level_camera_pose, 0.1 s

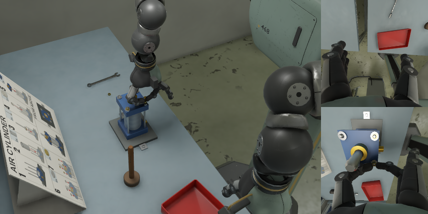R -19 838 831, 0 100 -1, 83 0 55, 5, tips 0 -13 129, 23 87 142, 0 10 131, -23 82 142. L 194 656 336, 0 100 0, -47 0 88, 126, tips 0 76 145, 23 -74 147, 0 -74 147, -23 -74 147. Base. Camera 996, 3 72 69, 100 -4 0
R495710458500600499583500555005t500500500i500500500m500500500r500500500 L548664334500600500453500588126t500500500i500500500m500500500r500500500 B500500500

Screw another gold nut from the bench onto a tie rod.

R495710458500600499590500543000t500508495i500503497m500487493r500496502
